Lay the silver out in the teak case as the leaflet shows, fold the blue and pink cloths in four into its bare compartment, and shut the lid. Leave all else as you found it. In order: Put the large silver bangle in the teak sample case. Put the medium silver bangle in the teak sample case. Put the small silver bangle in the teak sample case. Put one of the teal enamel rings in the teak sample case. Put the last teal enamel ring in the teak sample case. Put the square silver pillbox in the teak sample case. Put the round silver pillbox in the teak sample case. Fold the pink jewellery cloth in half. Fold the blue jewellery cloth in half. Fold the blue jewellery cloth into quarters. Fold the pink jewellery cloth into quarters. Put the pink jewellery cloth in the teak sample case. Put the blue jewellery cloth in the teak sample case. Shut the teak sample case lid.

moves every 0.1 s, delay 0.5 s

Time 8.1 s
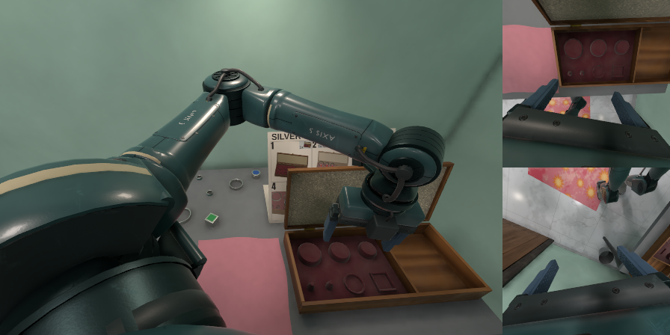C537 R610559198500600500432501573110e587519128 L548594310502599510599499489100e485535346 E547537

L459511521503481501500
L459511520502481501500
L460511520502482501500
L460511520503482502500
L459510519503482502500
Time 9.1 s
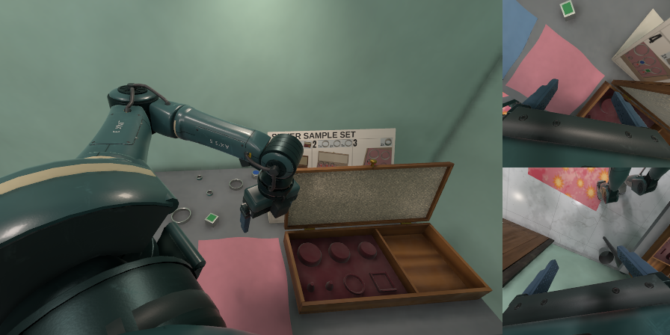C537 R610559198500600499432501573110e587519128 L504606332489598517583500555100e439542344 E547537

L458511517502481503500
L457510516502481503500
L457510516502482503500
L458511516501482503500e479502478
L458511515501482503500e482504478
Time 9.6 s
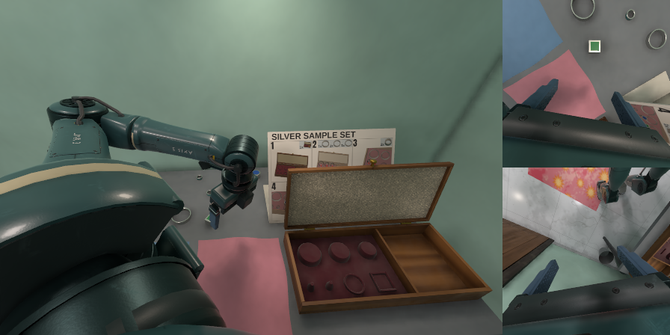C537 R610559198500600499432501573110e587519128 L481612342480597515560500580100e419545333 E547537

L458511515501481503500
L458511514501481503500
L457512513501482503500
L457511511501482503500
L456511510500482503500
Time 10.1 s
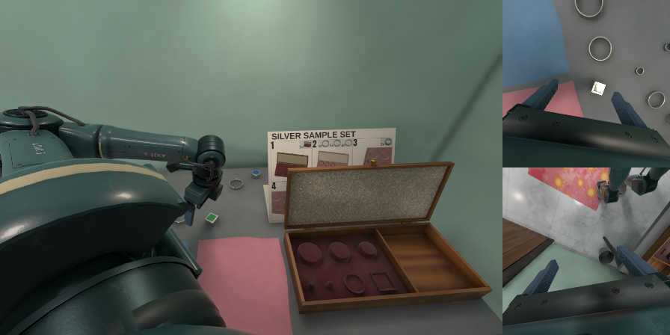C537 R610559198500600499432501573110e587519128 L457617351471595508528500596100e406545321 E547537

L457512509500482503500e494503489
L458512507500482503500
L462511503500484502500
L468509500500487502500
L482505499500492501500
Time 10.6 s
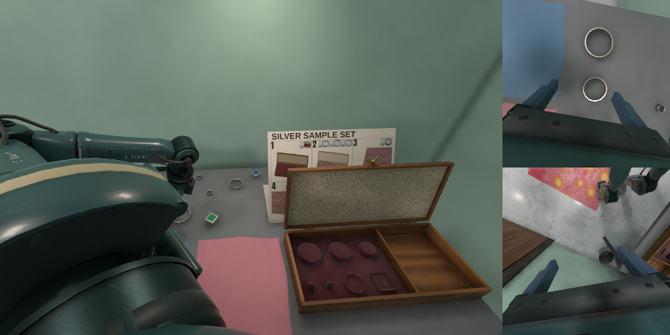C537 R610559198500600499432501573110e587519128 L434624357465593497494500600100e401544314 E547537

L495502500
hold
L500500500
hold
hold
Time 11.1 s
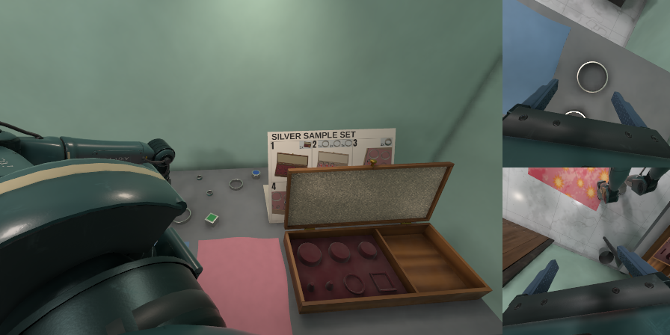C537 R610559198500600499432501573110e587519128 L416629358464592487468500595100e398545310 E547537

hold
L494506504500500501500
L487512507
L487518505
L490520500
L492521498e503502504
L493520498e503503504
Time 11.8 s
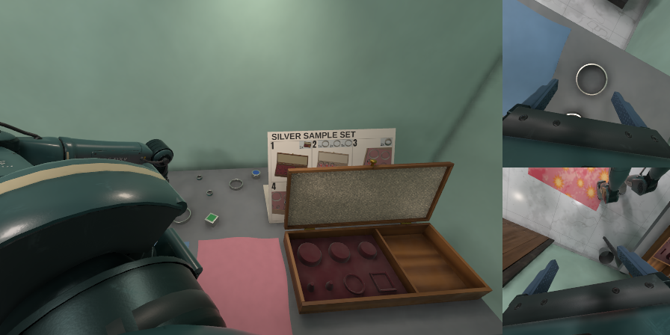C537 R610559198500600499432501573110e587519128 L416629359463592487468500595100e399545311 E547537

L496512499
hold
hold
L500500500500500500465
hold
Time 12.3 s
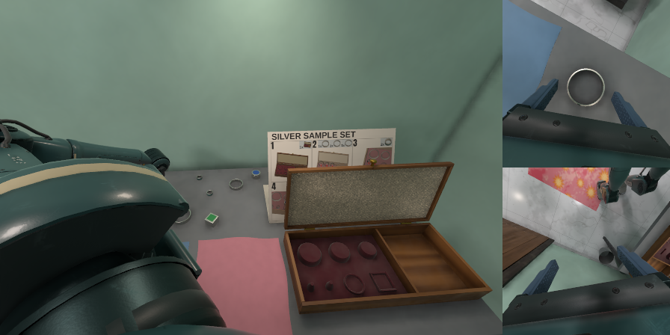C537 R610559198500600499432501573110e587519128 L410638360463592487468500595100e400545314 E547537

hold
hold
hold
hold
hold
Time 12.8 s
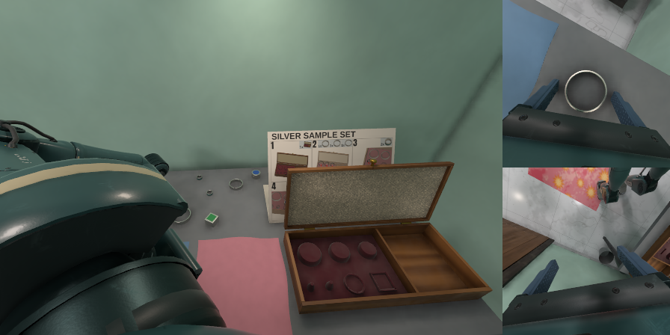C537 R610559198500600499432501573110e587519128 L409642359463592487468500595093e401546314 E547537

hold
L504489500
L511479499
L526478493500502500500
L540483488500505500500
L548486485500509500500e504503505
L549488483499511500500
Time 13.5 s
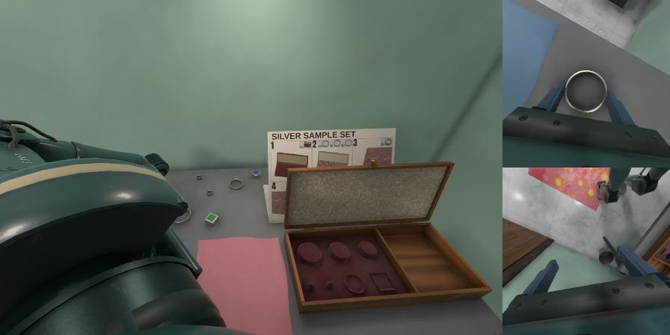C537 R610559198500600499432501573110e587519128 L409642359463592487468500595073e401546315 E547537

L550488482500512500500
L550490481500512500500
L551491482499512500500
L551491482499513500500
L551492482499513500500
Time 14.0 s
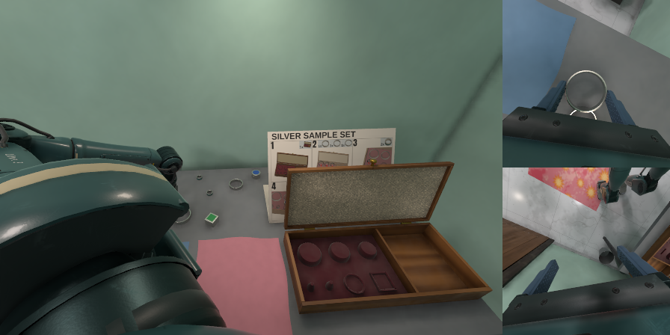C537 R610559198500600499432501573110e587519128 L428631354462592492477499597073e401546315 E547537

L551493482500512499500
L550493482500512500500
L551494482499512500500e546499532
L552494483499513500500e553496530
L552494484500513500500e556498525
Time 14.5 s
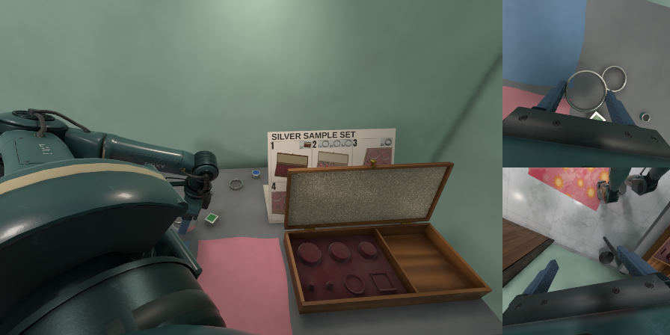C537 R610559198500600499432501573110e587519128 L455626345460592501501500600073e413545329 E547537

L551496483500512499500e558500519
L552497484500512499500
L553497485500512500500
L553498486500512500500
L553499487499513499500
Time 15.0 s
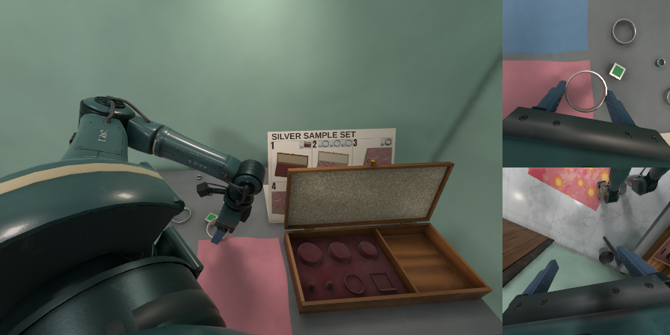C537 R610559198501600499432501573110e587519128 L483622336461592510524500597073e439545345 E547537

L554500489499513499500
L554502492500513499500
L552505497500512499500
L543509504500510500500
L531510510500508499500e523501492
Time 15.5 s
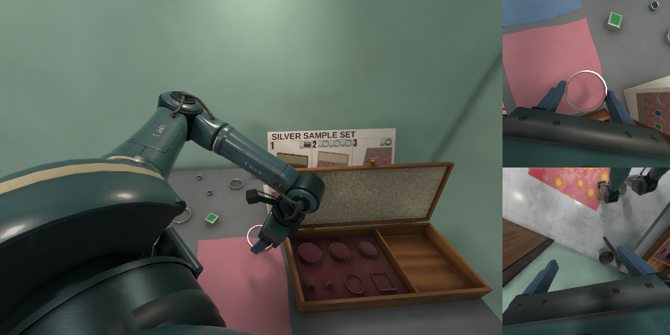C537 R610559198500600499432501573110e587519128 L512621327465592518546500589073e472546349 E547537

L516507508500505499500
L505502504
hold
hold
hold
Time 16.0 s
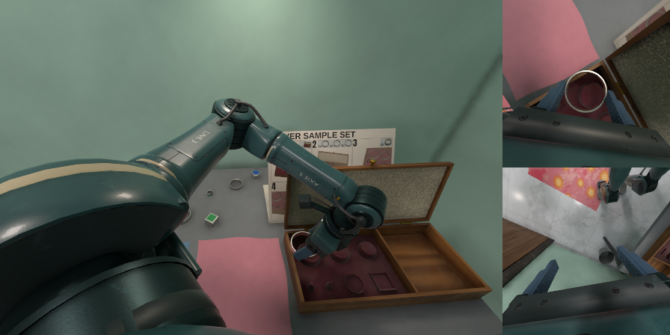C537 R610559198500600499432501573110e587519128 L538624326469592525563501577073e493548344 E547537

L498509501501500501500
L497517501
L498518500501500501500
L499514500
L500513499
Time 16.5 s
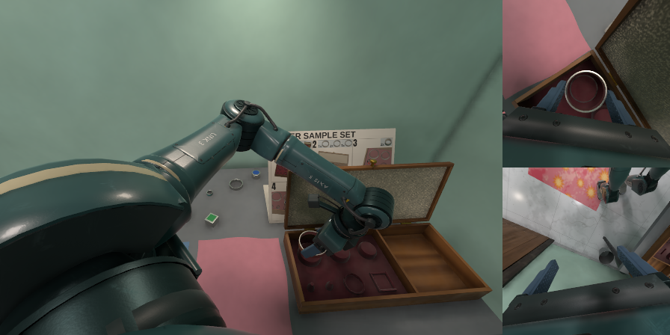C537 R610559198500600499432501573110e587519128 L541625327470592526566500575073e494548343 E547537

L500512500
L500512500500500500490
L500511499500500500517
L499512500
hold
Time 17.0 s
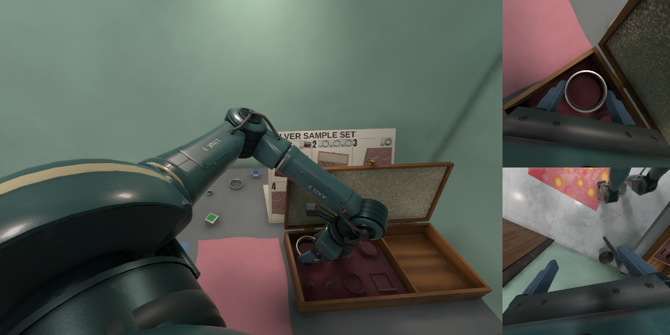C537 R610559198500600499432501573110e587519128 L540633328469591527566500575073e496552342 E547537

L497512499
hold
hold
hold
hold
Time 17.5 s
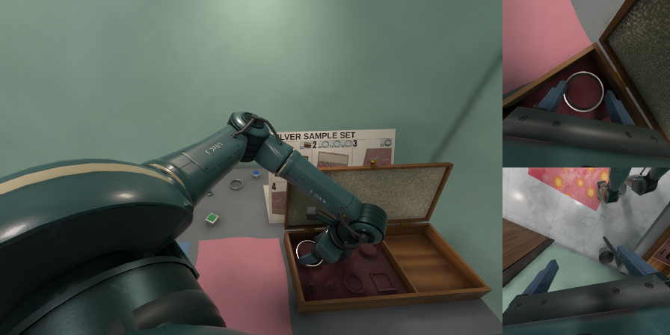C537 R610560198500600499432501573110e587520128 L540636328469591527566500575081e497554342 E547537

L500501500
L500499500
L500498500
L500497500
L500496501
L501496501
L501496501
L502496501
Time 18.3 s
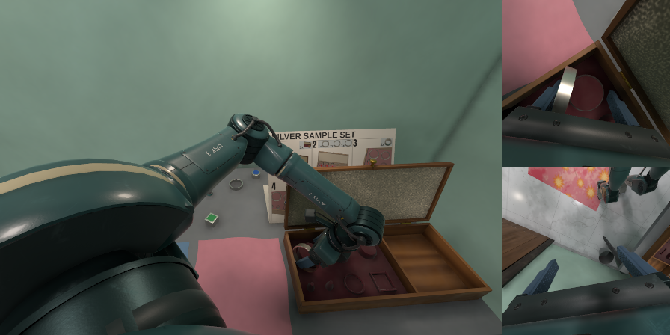C537 R610559198500600499432501573110e587519128 L540637328469591527566500575082e496554342 E547537

L502497502
L502497502
L502496502
L502496503
L502497503
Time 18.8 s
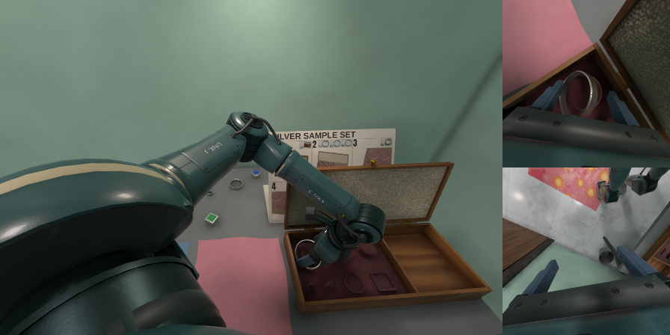C537 R610559198500600499432501573110e587519128 L540635328469591527566500575082e496553342 E547537

L501498502
hold
hold
hold
hold
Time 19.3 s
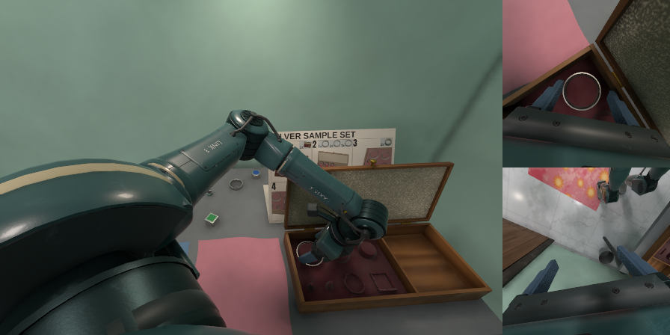C537 R610559198500600499432501573110e587519128 L541633329469591527566500575082e496552342 E547537

hold
L500487500
L498476499
L488475494499497499500
L475480490498494498500
L461486489498492497500
L452491491498490497509
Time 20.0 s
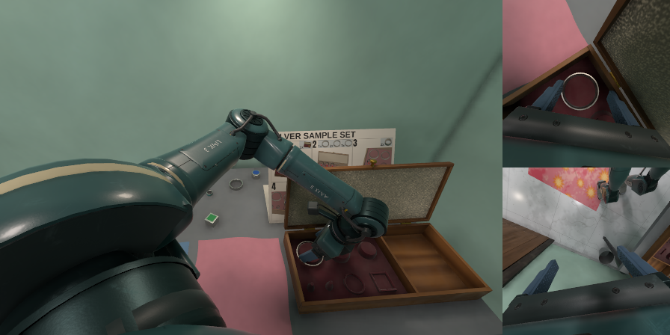C537 R610559198500600499432501573110e587519128 L542630329469591527566500575082e496551342 E547537

L447495497497490497500
L447498504497490497500
L447501510497489497500
L448502514498489497500
L449504518498489497500
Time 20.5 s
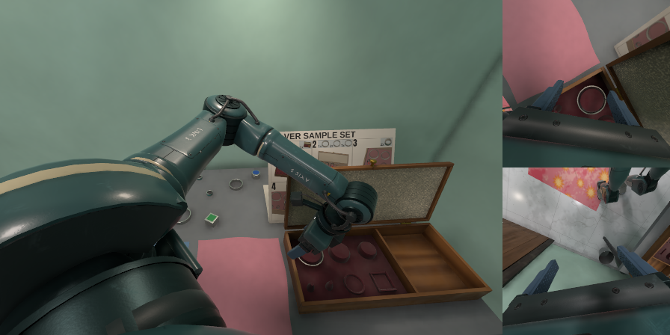C537 R610559198500600499432501573110e587519128 L526621325471593521557499582088e480546348 E547537

L452505521498490497500
L452506523498490497500
L453506524499489496500
L454507526499489496500
L455508527499490497500
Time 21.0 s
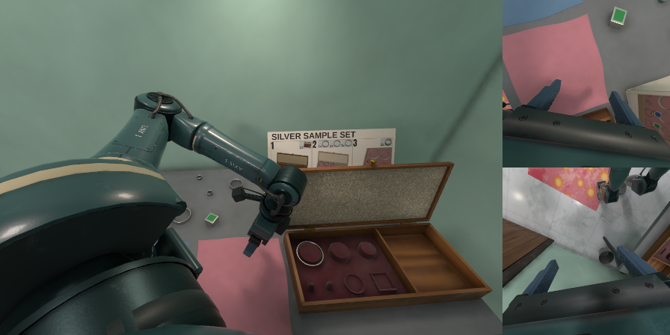C537 R610559198500600499432501573110e587520128 L498621331474596512540500592091e444546346 E547537

L455508528500493498500
L455508529500496498500e471501469
L454507528e476502473
L455507525e481502476
L460506519
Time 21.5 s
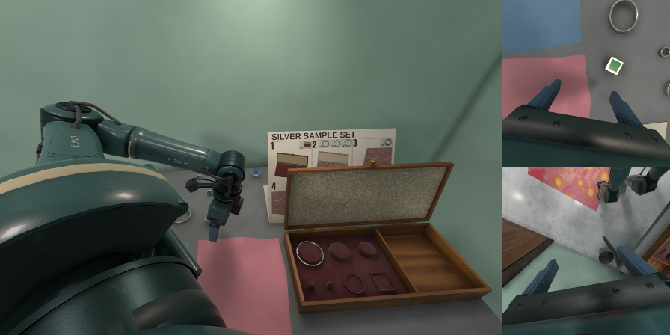C537 R610559198500600500432501573110e587520128 L475624342479598505523500597091e419545333 E547537

L468504513
L482501506
hold
hold
hold
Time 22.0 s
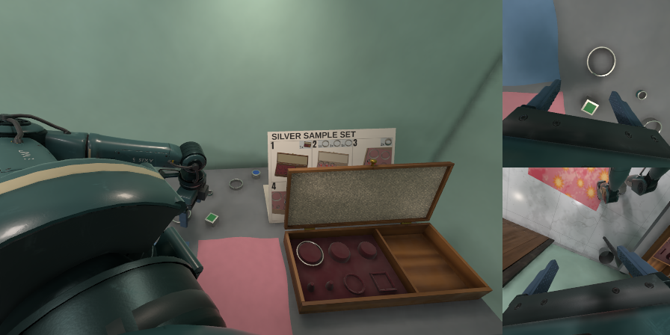C537 R610559198500600499432501573110e587519128 L448628357481598503518500598091e402545316 E547537

hold
L496507509500500501500
L492514516
L492520513
L494522505
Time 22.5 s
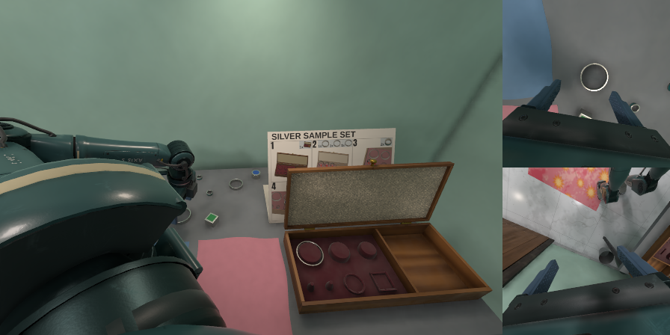C537 R610559198500600499432501573110e587519128 L444629359481598503518500598091e401545314 E547537

L495523502
L496522501
L497514500
L499504500
hold
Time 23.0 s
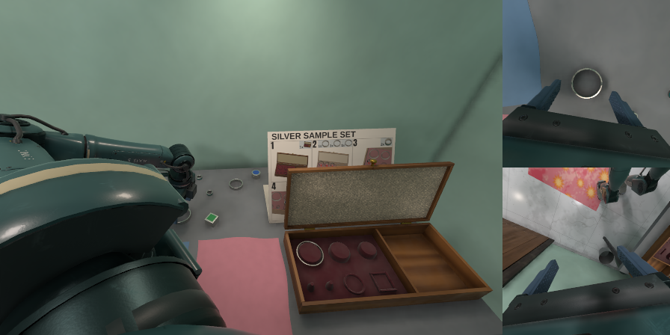C537 R610559198500600499432501573110e587519128 L441636363480598503518501598091e404545318 E547537

L500499500501500500465
L500500500
hold
hold
hold
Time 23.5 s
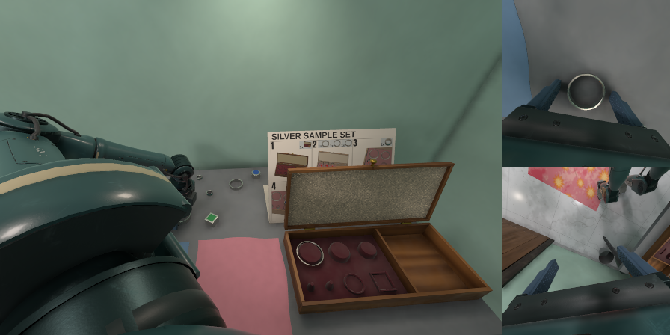C537 R610559198500600499432501573110e587519128 L439642364480598503518500598091e406545321 E547537

hold
hold
hold
L502488499500500500490
L506475497500501500500e492501489
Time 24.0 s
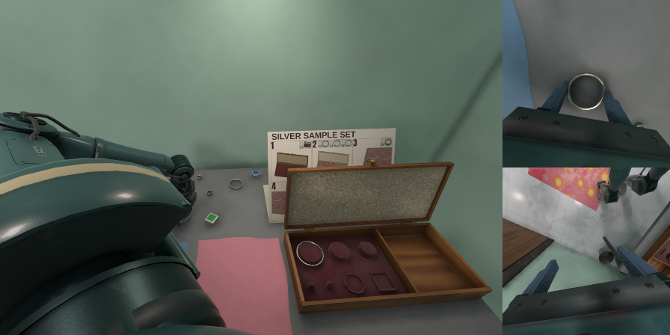C537 R610559198500600499432501573110e587519128 L439642364480598504518500598064e405545321 E547537

L517469488500505500500e491502488
L528469479499508500500e495502493
L537473474499509501500e501501502
L541479472500510500500
L544484472500510500500
L546486473499510500500
L548488473499510500500
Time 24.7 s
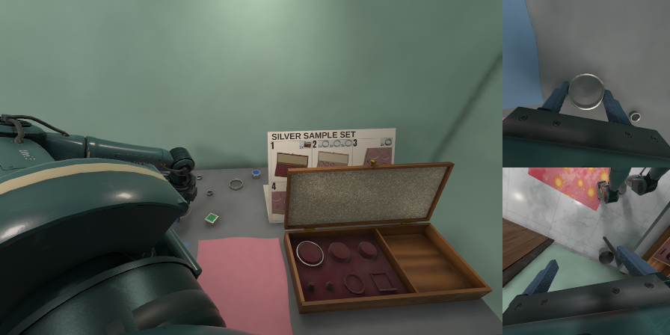C537 R610559198501600499432501573110e587519128 L445632360481598505523499597064e402545316 E547537

L548490474499510500500
L548491475500510500500
L549492476500510500500
Re500500500 L550494476500510500500e553496532
L550495478499509499500e558494528
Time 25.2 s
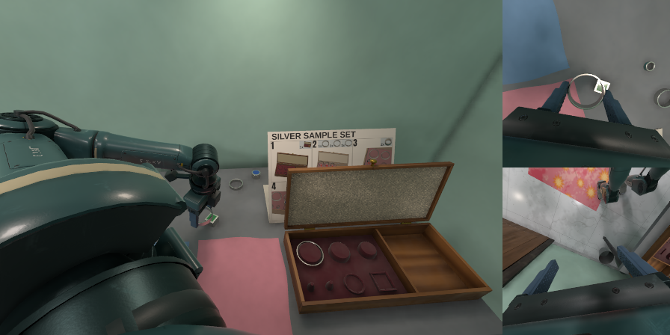C537 R610559198501600499432501573110e587519128 L465622347481598508538500592064e408545323 E547537

L551496479499509499500
L551498480500509500500
L552499482
L554500484500502499500
L554501487
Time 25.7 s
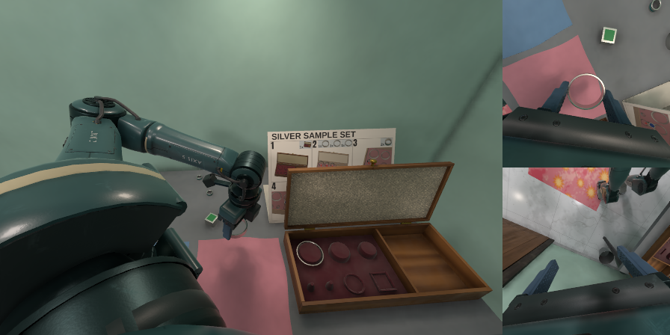C537 R610559198501600499432501573110e587519128 L495618332483598512557500582064e437544344 E547537

L554503491
L554506495
L554508499e550503488
L552511507
L549514514
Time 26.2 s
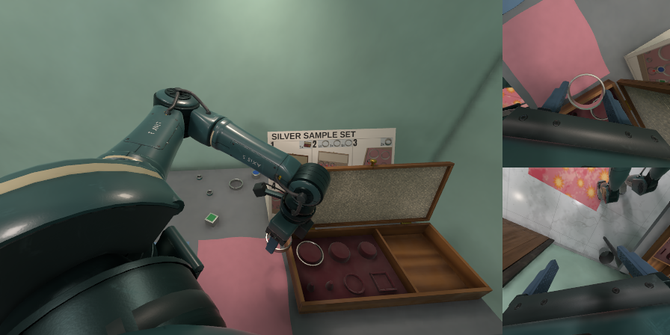C537 R610559198501600499432501573110e587519128 L520617324484598513564500576064e465544349 E547537

L539514518
L528512519
L515507514
hold
hold
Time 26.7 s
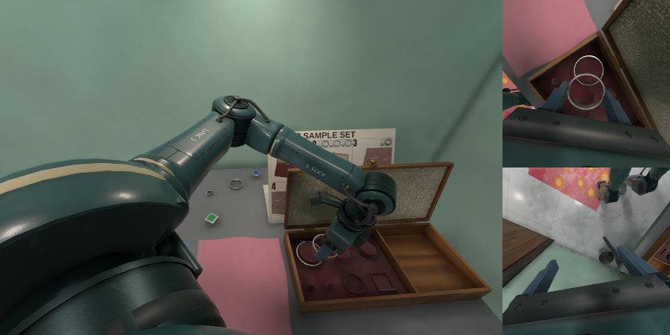C537 R610560198500600499432501573110e587520128 L552621323484598513564501576064e496548343 E547537

L499500501
hold
hold
L499509500499500500500
L499518500
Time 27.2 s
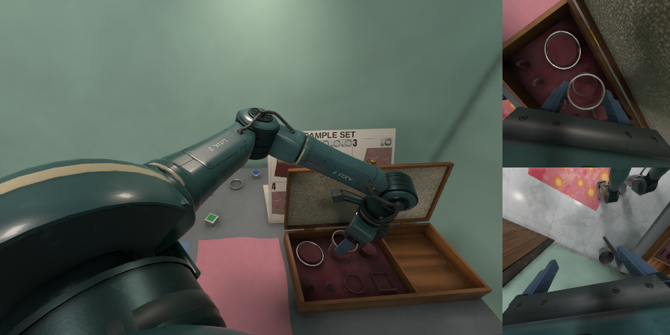C537 R610560198500600499432501573110e587520128 L562625329485598513565500576064e502550340 E547537

L499519500499500499500
L500514500
L499512500
L500511500
L500511500
L500511500500500500510
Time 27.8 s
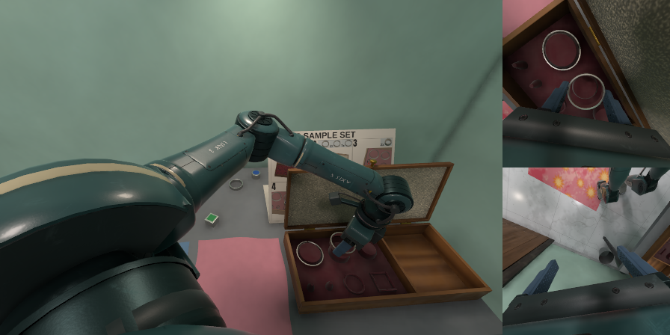C537 R610560198500600499432501573110e587520128 L562630329485598512565501576064e502554339 E547537

L500507500
L500502500
hold
hold
hold
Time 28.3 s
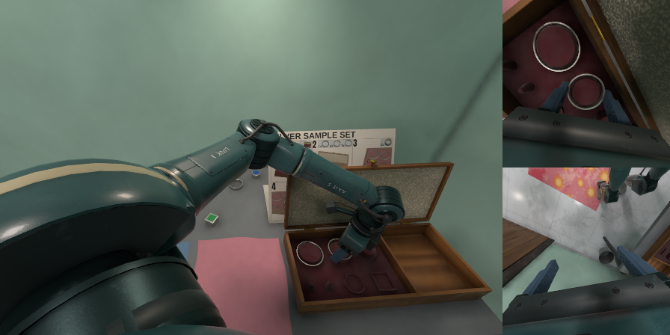C537 R610560198500600499432501573110e587520128 L562637329486598512565500576064e502557339 E547537

L500487500
L498474499
L486473494500501500500
L471480488
L458485484499502500500
L449488484499503499500
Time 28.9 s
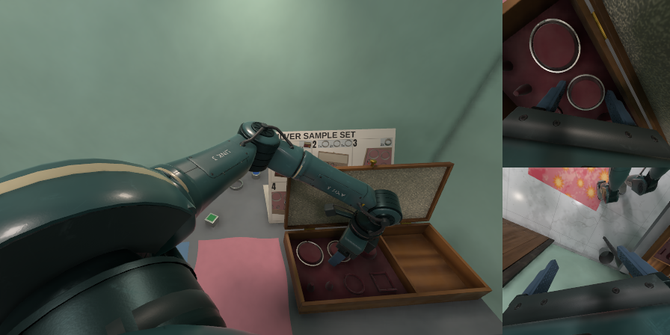C537 R610560198500600499432501573110e587520128 L562638329485598512564500576074e502556339 E547537

L445490488499504499500
L444491494498505500508
L444493502498505500500
L444495508498504500500e441491503
L446497516499504500500
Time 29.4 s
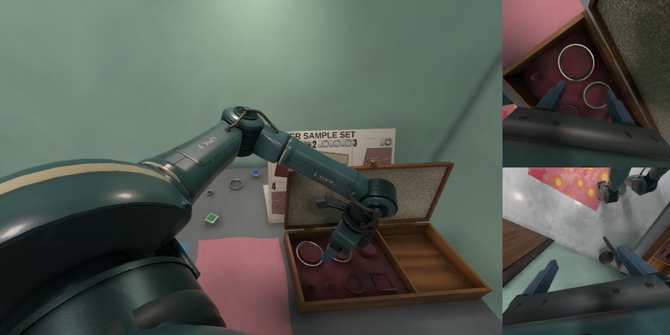C537 R610560198500600499432501573110e587520128 L548626324487598512567500575074e487550346 E547537

L449499524499504499500
L453501532499505499500
L458502538499505500500
L464504542499504500500
L468505546499504499500
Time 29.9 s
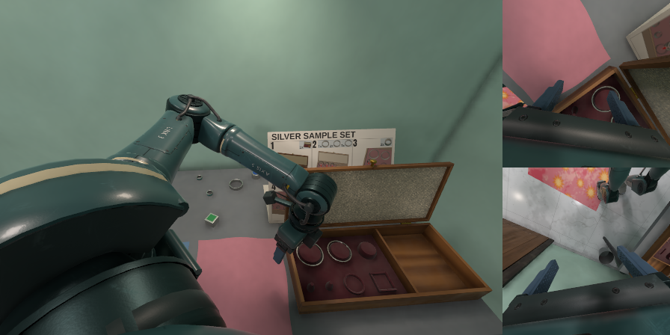C537 R610559198500600499432501573110e587520128 L518622324490599511572500569082e456546348 E547537

L472506550499505499500
L476506552499505500500
L482506554499504500500
L486506555500503500500
L490507555
